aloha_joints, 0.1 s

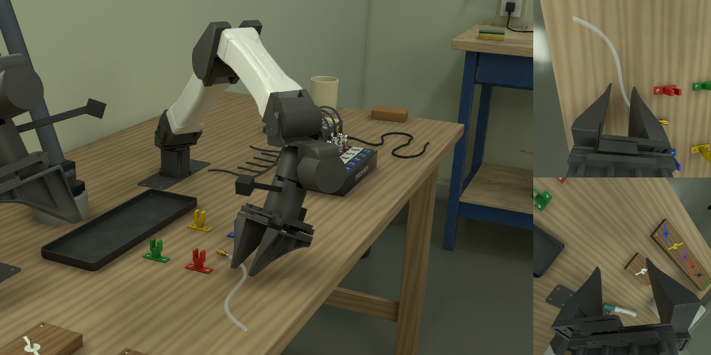R joints -7 -46 132 70 84 120, 251 -269 153, 41 5 -91, 75 -59 30, 75. L joints 34 47 68 56 64 111, 420 -80 32, -12 -44 -89, -96 26 0, 34. Camera 871 -985 536, -40 85 -34, 90 43 3
[0.597, 0.824, 1.179, 0.975, 1.118, 1.941, 0.45, -0.127, -0.807, 2.312, 1.224, 1.472, 2.086, 1.00]

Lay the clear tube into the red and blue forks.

[0.605, 0.845, 1.196, 0.944, 1.112, 1.951, 0.45, -0.127, -0.807, 2.312, 1.224, 1.472, 2.086, 1.00]
